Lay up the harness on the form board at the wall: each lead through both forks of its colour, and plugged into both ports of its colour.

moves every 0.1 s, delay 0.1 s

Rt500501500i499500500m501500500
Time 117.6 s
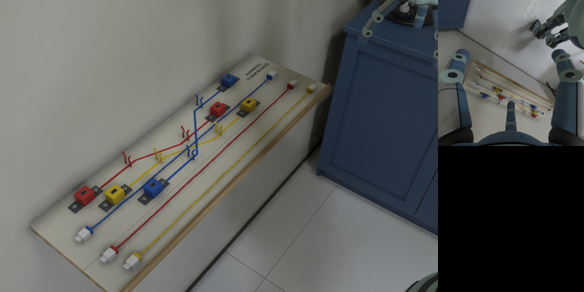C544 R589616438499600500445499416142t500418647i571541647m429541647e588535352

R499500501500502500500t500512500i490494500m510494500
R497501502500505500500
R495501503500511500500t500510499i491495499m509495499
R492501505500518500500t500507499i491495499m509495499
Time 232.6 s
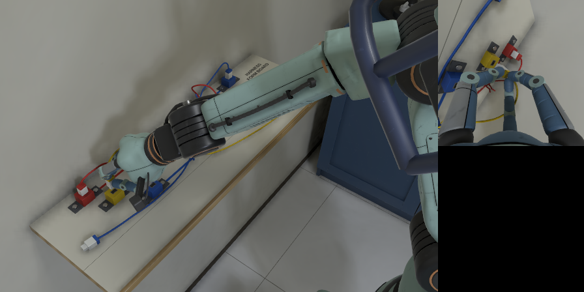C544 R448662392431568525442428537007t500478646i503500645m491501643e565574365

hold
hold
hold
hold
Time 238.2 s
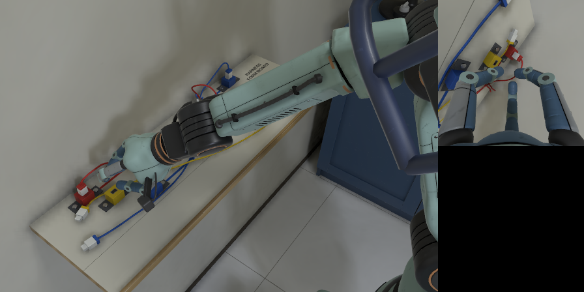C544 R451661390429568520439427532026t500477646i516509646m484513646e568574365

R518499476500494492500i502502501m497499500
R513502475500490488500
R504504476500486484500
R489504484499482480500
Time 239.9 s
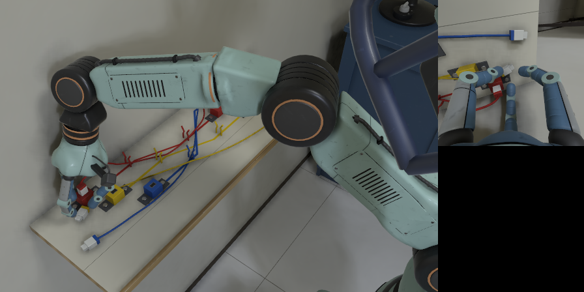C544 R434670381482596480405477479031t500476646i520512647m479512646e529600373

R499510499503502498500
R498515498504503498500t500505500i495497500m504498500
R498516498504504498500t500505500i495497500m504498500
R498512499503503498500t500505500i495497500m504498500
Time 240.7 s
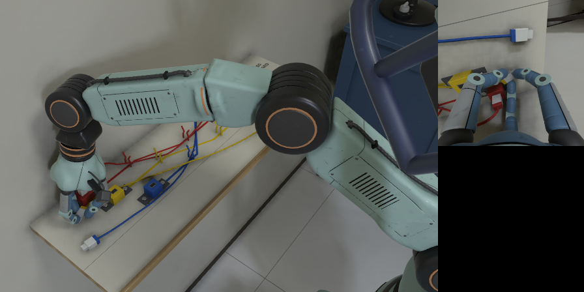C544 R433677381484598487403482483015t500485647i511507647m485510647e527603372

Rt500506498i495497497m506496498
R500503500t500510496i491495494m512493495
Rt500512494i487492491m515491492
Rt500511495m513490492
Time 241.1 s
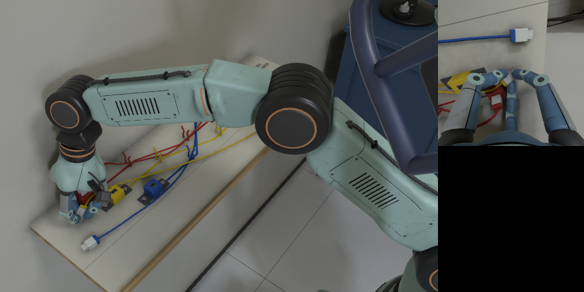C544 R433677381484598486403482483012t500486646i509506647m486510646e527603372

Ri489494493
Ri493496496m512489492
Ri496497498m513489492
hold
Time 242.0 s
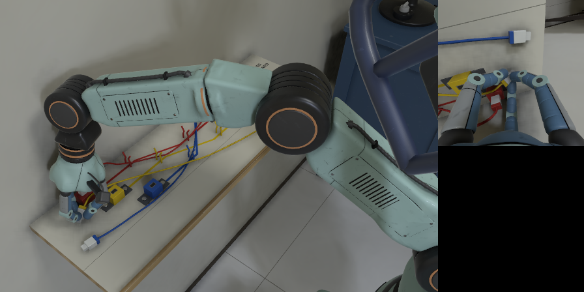C544 R433676379485598486403482483008t500486646i505503644m487509646e527602371

R508480484
R514478483498500500500
R523482483492499500500i498499499m511486492
R530489484487499501500
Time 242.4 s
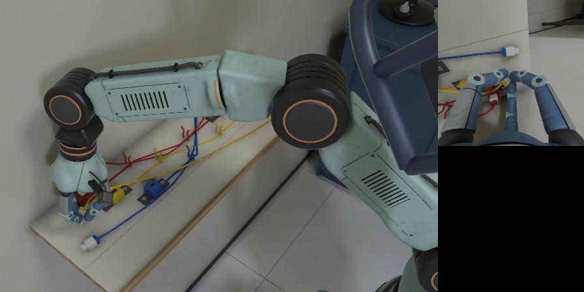C544 R437668372484597484403482483008t500486646i505503644m487509646e531597368

R534497486485499501500
R535504488484499501500
R529511491485500501500i499500500m511486491
R521517494489500500500
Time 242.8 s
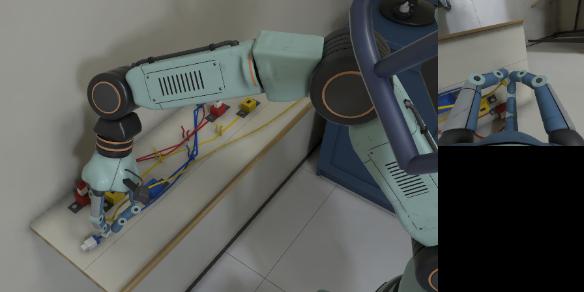C544 R452667366482591463404476487008t500486646i505503644m487509646e543587370

R514520496493499499500
R510519497496499500500
R507515498497500500500
R504509499498500500500
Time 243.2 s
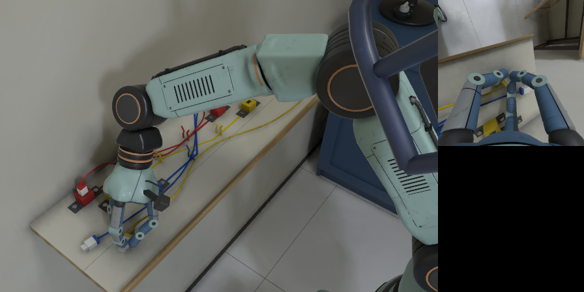C544 R458675364483587454404475489008t500486646i505503644m487509646e546586371

R502505500
hold
hold
Rt500506497m506493496
Rt500501500i499500500m501500500
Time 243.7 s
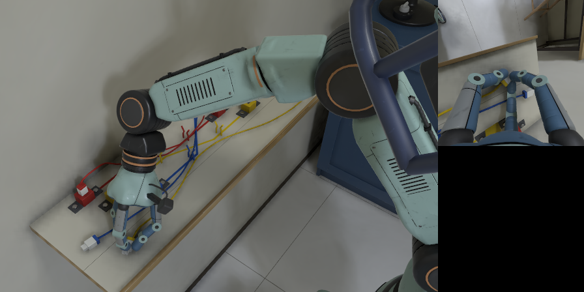C544 R458677364483587453404475489008t500486647i505503644m487509646e546586372

Rt500498500i502501500m498501500
Rt500496500i504502500m496501500
Rt500491499i513507501m492503499
Rt500490500i516509502m491503500
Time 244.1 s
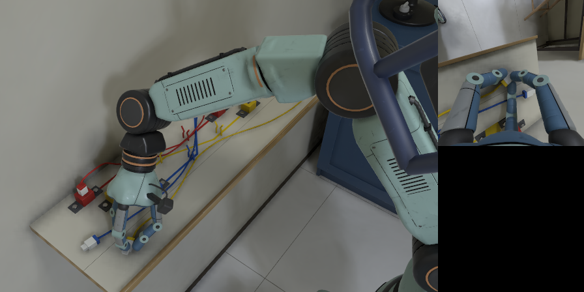C544 R458677364483587453404475489013t500484646i507504644m484511646e546586372

Rt500490500i511506502m496501500
Rt500492502
Rt500496502i502501501m500499501
Rt500501500i496498499m503497499
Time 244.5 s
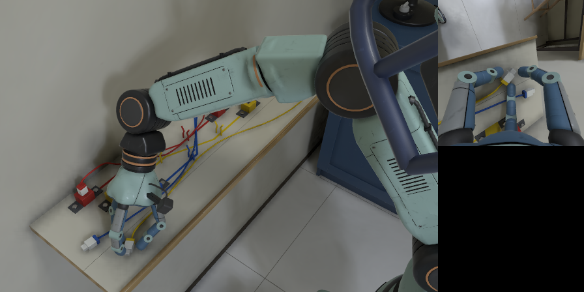C544 R458677364483587453404475489031t500476645i520511646m479513646e546586372

Rt500506498i491495496m508495496
Rt500509497i487492494m512493494
R501499502498500501500
R503496506494500502500t500494503i508505504m493504504
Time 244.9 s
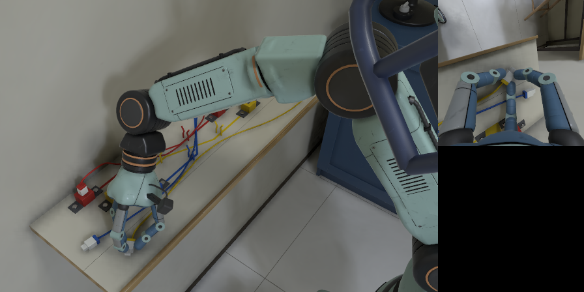C544 R458677364483586453404475489014t500482644i510506642m487508643e545586372

R504493511491500503500t500492503i512507505m490504505
R504492514490500504500t500493503i511507505m490505505
R504493513490499504500t500498501i505503502m497501501
R503494509492499503500t500501500i501500500m501500499
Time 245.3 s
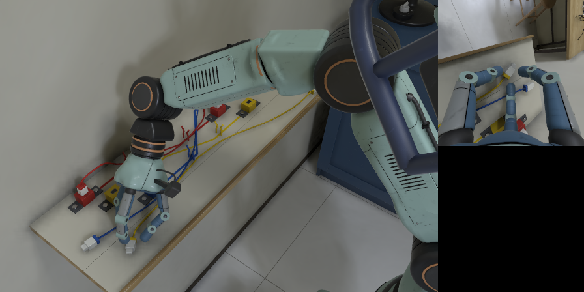C544 R460674368479578442405469493034t500475647i520512647m478513648e546586375

R502497505495500501500m502499499
R501499502
hold
hold
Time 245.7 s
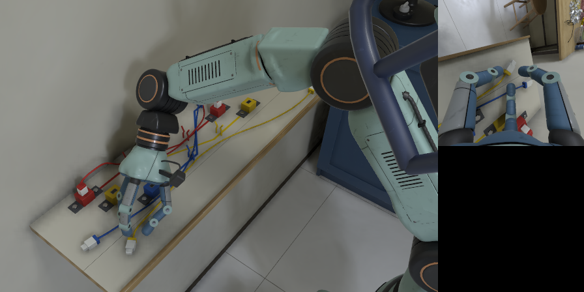C544 R461672370477574437406467494031t500476647i520511646m479512647e546587377

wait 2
R499503500501494500500t500503499i497498499m503498499
R498506500501488500500t500509497i490494496m511494496
R497509500500485500500t500504498i495498498m505497498
R497511500499485500500t500508497i490495495m510494495
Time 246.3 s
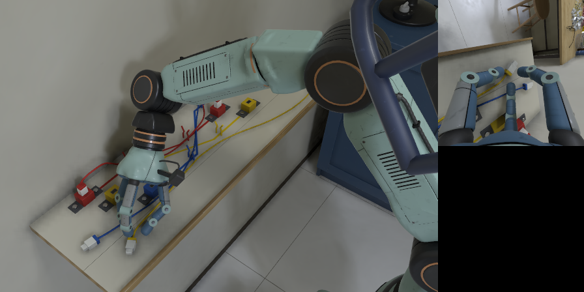C544 R460674370483575436407467486023t500480646i517509645m483510645e543590378

R498511500500491500500t500496502i505503503m495503503
R499509500500497500500
Rm493504503
R500504500t500493503
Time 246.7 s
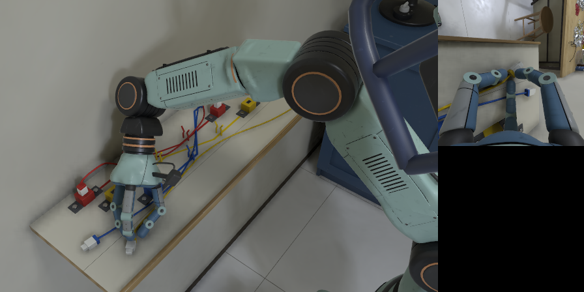C544 R460677370492574434410466473018t500484644i516509646m486509645e538595380

Rt500492504m495502502
Rt500491504m494502502
Rt500504503m508495501
Rt500523491m516490492
Rt500524489
Rt500525485
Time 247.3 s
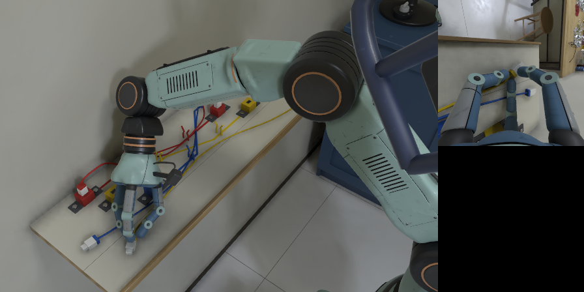C544 R460678370493574434410467473010t500492644i519511647m492506645e538595380

Rt500519487
Rt500513491
Rt500509493
Rt500506495
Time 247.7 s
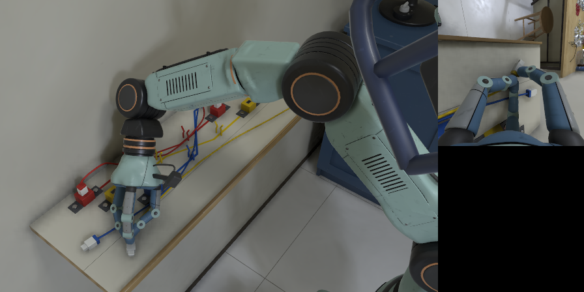C544 R460678370492574434410466473010t500504639i519511647m493511643e537595380

hold
hold
hold
hold
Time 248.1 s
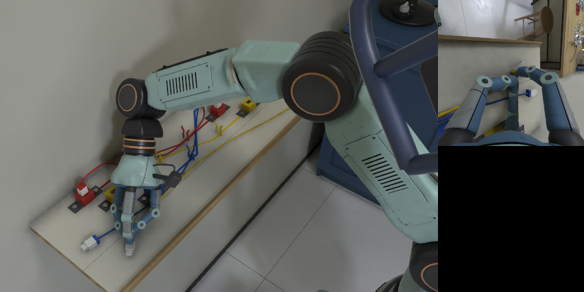C544 R460678370492574434410466473010t500504639i519511647m493511644e537595380

Rt500489504i499499500m491501503
Rt500473508i501501500m488504503
Rt500475507m489503503
Rm489502503
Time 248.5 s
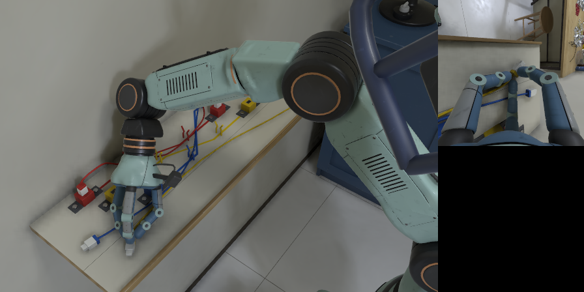C544 R460678370492574434410466473017t500489643i519511647m488512645e538595380

Rt500488504m491500502
Rt500488504m491499502
Rt500487505m490499502
Rt500487505m490499502
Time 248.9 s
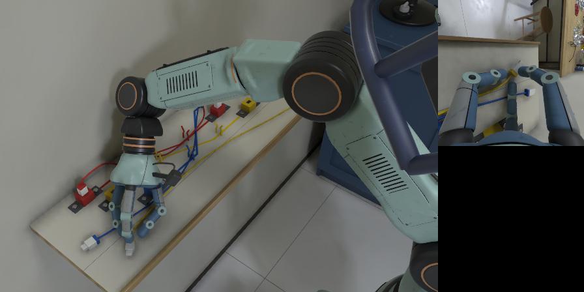C544 R460677370492574434410466473024t500483644i520512647m484512646e538595380

Rt500486505m490499502
R501504500t500485505
R501503500500501499500t500485505m490499503
R501498500500505495500t500485505
R501492499499509490500t500485504
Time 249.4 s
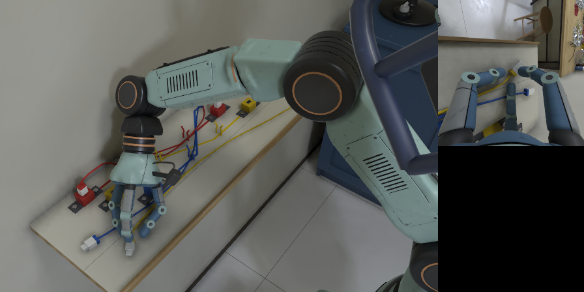C544 R460677370492574433410466473028t500480645i520512647m481511646e538595380

R501489498498516484500
R500488499498523479500t500504499m499500500
R500491499498528473500t500510498m505501499
R500495499497532469500t500510498m507501499
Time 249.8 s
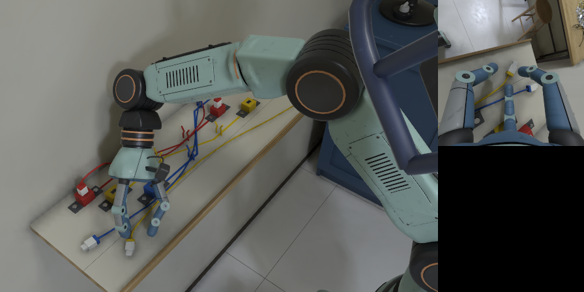C544 R460672369493575434401488496041t500467649i520512647m473511648e539593379

R500497499497535467500t500506498m506500499
R499498500498535467500
R498498500498534467500
R497499500498535467500
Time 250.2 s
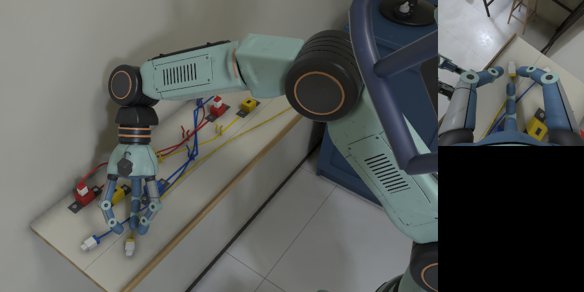C544 R460670369496575433417535543030t500477647i520512647m480511647e538594379

R497500500499535467500
R498499500499534468500
R498499501500527474500
R498500501500520481500
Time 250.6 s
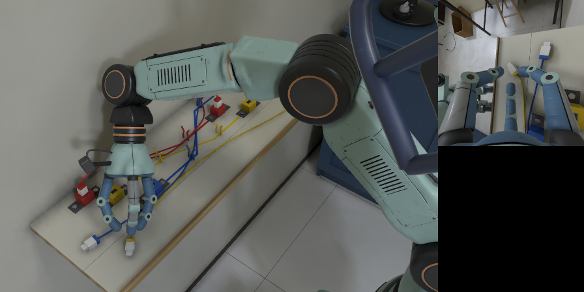C544 R459670369499574433474564572029t500477646i520512647m480511647e536596380

R499501500500510490500
R500500500500503497500
hold
hold
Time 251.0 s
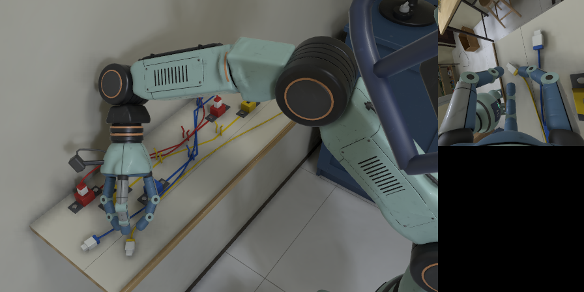C544 R459670369500574433500567574029t500477646i520512647m480511647e535597380

hold
R500505500t500502499i497498498m504498498
R500510500t500505498i492495496m508495496
R500515500t500501500i497498499m503498499
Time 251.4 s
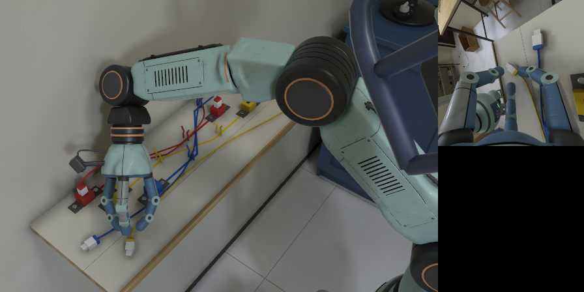C544 R459671369500574433500567574026t500478646i518511646m482510646e535597380

R501516500t500504499i495497498m505497498
R501513499t500498501i504502502m496503502
R500508500
R500504500
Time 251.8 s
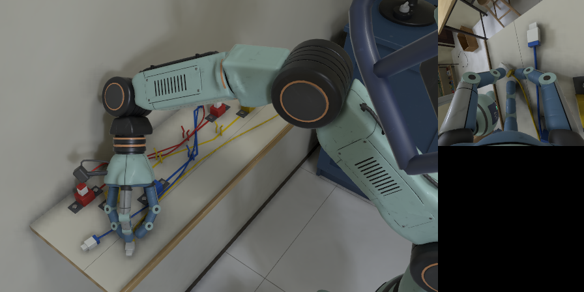C544 R459677369500574433500567574020t500480646i515509645m485508645e534598381

hold
Ri504504502m496504502
Ri505504503m495505503
Ri491496501m508496501
Ri483492492m518491491
Ri484493492
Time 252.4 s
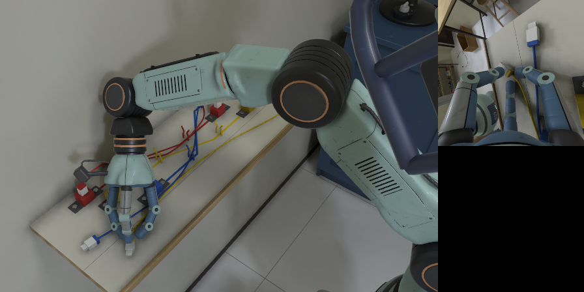C544 R459677369500575433500567575016t500479646i512506646m488506646e534599381

Ri490495493
R500500500
hold
hold
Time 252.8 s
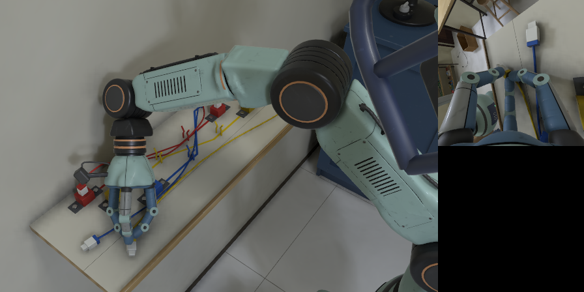C544 R459678369500574433500567574006t500478646i506501642m494500641e534599381

hold
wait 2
R499494501
R498487501
R498485502
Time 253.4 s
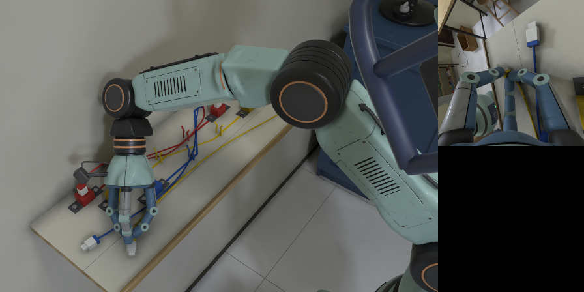C544 R459677369500574433500567574006t500478646i506501642m494500641e534599381

R498486502
R499491501
R499497500
hold
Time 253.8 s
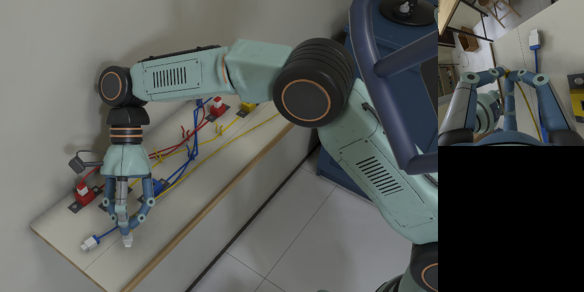C544 R458671370500575433500567575006t500478646i506501642m494500641e535598380

hold
R500498501503499503500
R499494503507498507500
R497488507514497512500
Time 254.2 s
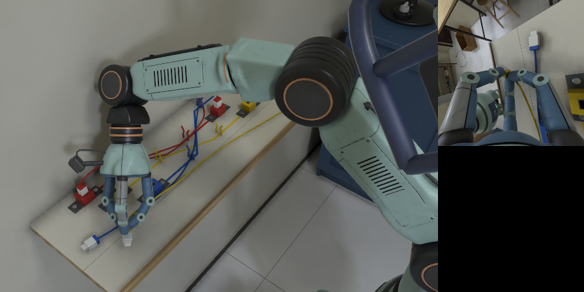C544 R458671370498577436497564577006t500478646i506501642m494500641e535597380

R495484511520495516500
R494478515526492519500
R493476518530491520500
R493478518533491520500
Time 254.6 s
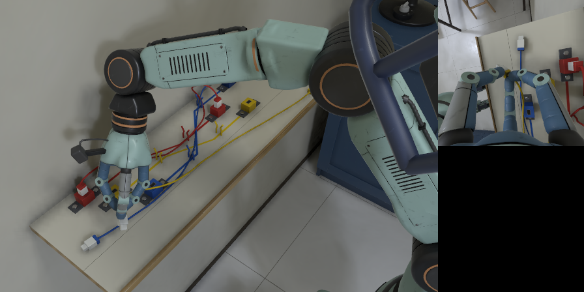C544 R455663377482591463476533591006t500478646i506501642m494500641e545587374

R493482517534491518500
R493488516535491516500
R494495514535491515500
R495500511533492513500
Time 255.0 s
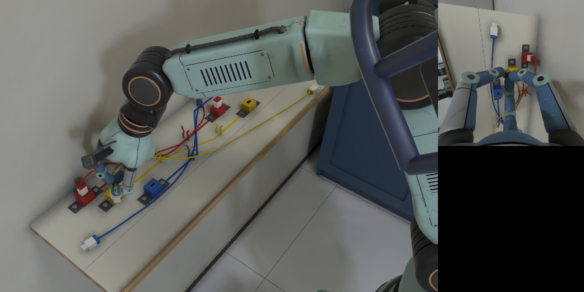C544 R451657386459591507462476589006t500478646i506501642m494500641e558578367

R496503509529493510500
R495506509526494508500
R495508509522496507500
R496508507515497505500
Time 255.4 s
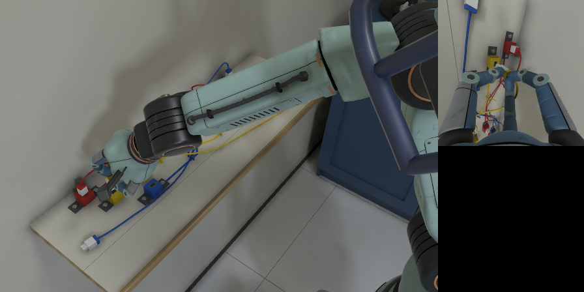C544 R449658391445575536460438567006t500478646i506501642m494500641e563575364

R497506505508498503500
R499503503504500501500
hold
hold
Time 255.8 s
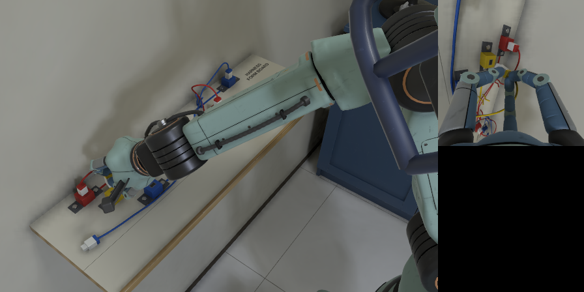C544 R448660393441568543461429558006t500478646i506501642m494500641e561576363

hold
hold
hold
R500502501501495500500
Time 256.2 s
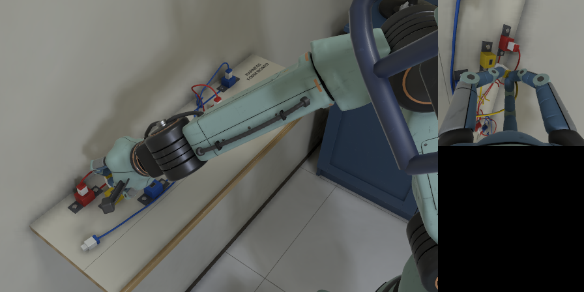C544 R448660393441568544461429558006t500478646i506501642m494500641e561576363

R501504502502490501500
R502505503504485502500
R502505504505481503500
R502506503505483503500
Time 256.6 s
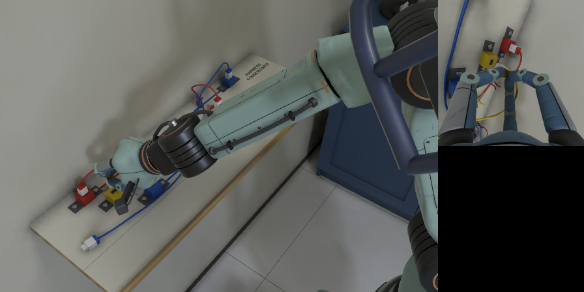C544 R448662393433565535453425547006t500478646i506501642m494500641e563575364

R502505501504489502500
R500503500502494501500
R500501500
hold
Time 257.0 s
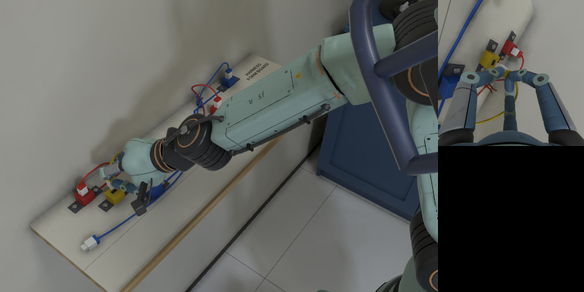C544 R448664394426562528449422537006t500478646i506501642m494500641e565575365

hold
hold
R500501499500502501500
R500502498500505501500
R500503498501506500500
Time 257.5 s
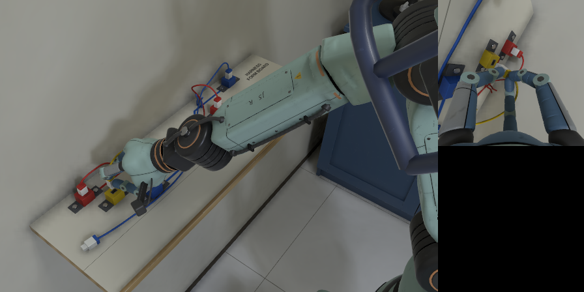C544 R448664394426561529450422538006t500478646i506501642m494500641e565575365

R500503498501505500500
R500502499500503500500
hold
hold
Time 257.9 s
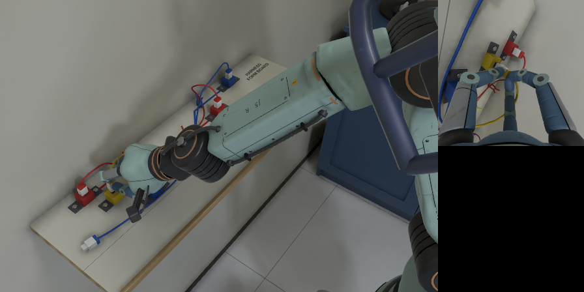C544 R448665393428561534453422540006t500478646i506501642m494500641e563575364

hold
hold
R500500500501498500500
R500501500502496500500
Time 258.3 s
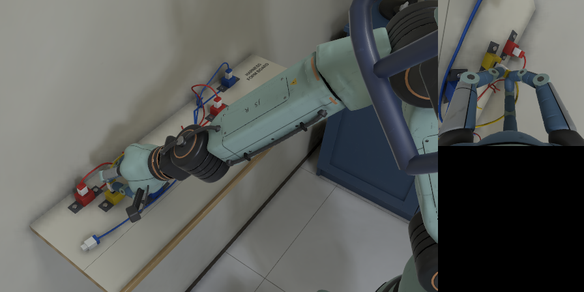C544 R448665393428561534452422540006t500478646i506501642m494500641e563575365

R501503500502496500500
R500504500
R500504500
R500504500m509498495
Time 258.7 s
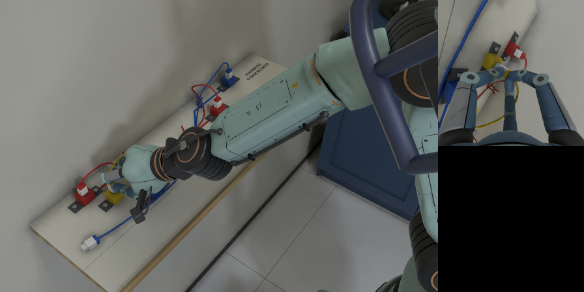C544 R448666393427560532451421536006t500478646i506501642m494500641e563575365

Rm510496494
R500503500
Rm510496494
hold
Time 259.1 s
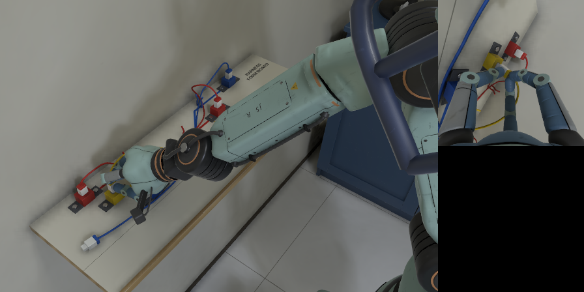C544 R449666393427560532451421536006t500478646i506501642m495501641e563575365

hold
R499504500
R499505499
R499506499
R499507499
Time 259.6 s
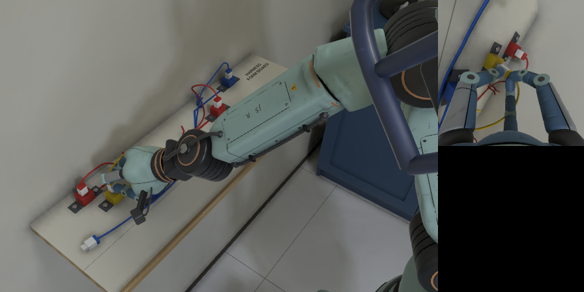C544 R449667393427560532451421536006t500478646i506502642m495502641e563575365

hold
hold
hold
hold
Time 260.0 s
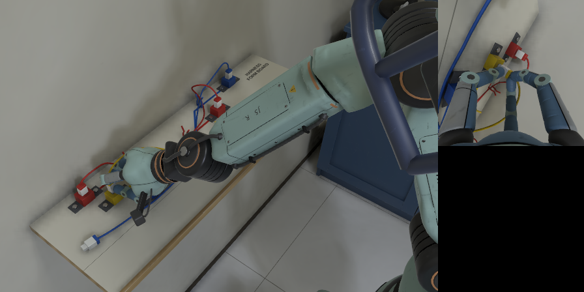C544 R448667393427560533451420536007t500478646i507504642m495503642e562576365

hold
hold
hold
hold
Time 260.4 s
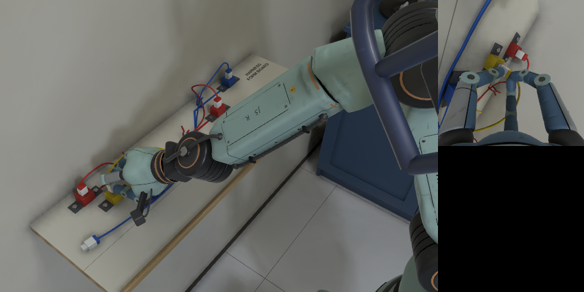C544 R448667393427560533451420536007t500478646i507504642m496503642e562576365

hold
hold
hold
hold
